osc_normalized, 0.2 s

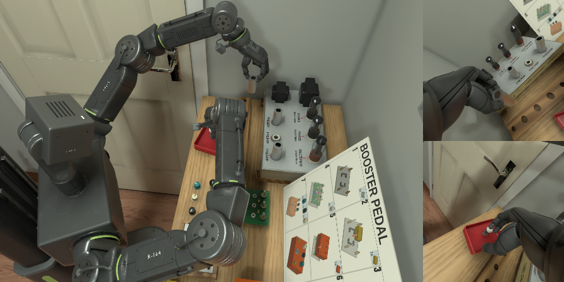R 447 85 112, -8 3 -100, 13 99 2, 31, tips 13 17 105, 20 61 105, 5 61 105, -9 34 53, -18 34 49. L 620 175 195, -1 0 -100, -83 56 0, 19, tips 13 -21 104, 21 -53 106, 5 -52 105, -8 -36 47, -18 -35 43. Base. Camera 274 -488 809, 18 60 -78, 94 -33 -4

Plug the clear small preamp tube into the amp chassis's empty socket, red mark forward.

[-0.088, -0.250, -0.046, -0.006, 0.078, 0.066, 0.25, 0.000, 0.000, 0.000, 0.000, 0.000, 0.000, 0.000, 0.000, 0.000, 0.000, -0.001, 0.007, 0.000, 0.000, 0.000, 0.000, -0.002, 0.000, 0.000, 0.000, 0.000, 0.92, 0.000, 0.000, 0.000, 0.000, 0.000, 0.000, 0.000, 0.000, 0.000, 0.000, 0.000, 0.000, 0.000, 0.000, 0.000, 0.000, 0.000, 0.000]
